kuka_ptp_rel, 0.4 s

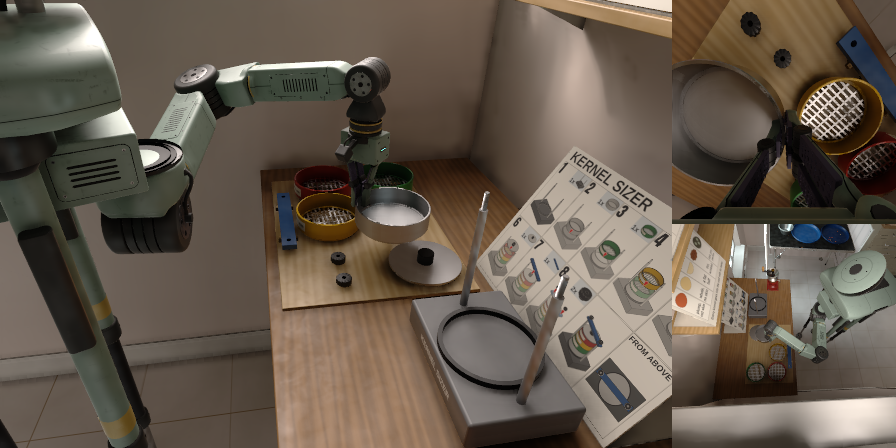R joints -64 103 74 115 72 99 102, 644 31 127, 1 1 -100, -40 92 0, 3. Torso joints 577. Base. Camera 176 -667 593, 42 73 -54, 87 -50 1

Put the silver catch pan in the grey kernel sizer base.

PTP_REL {A1 2.11, A2 3.65, A3 -4.41, A4 11.96, A5 -6.52, A6 -3.11, A7 -19.52}
GRIP(0.0)
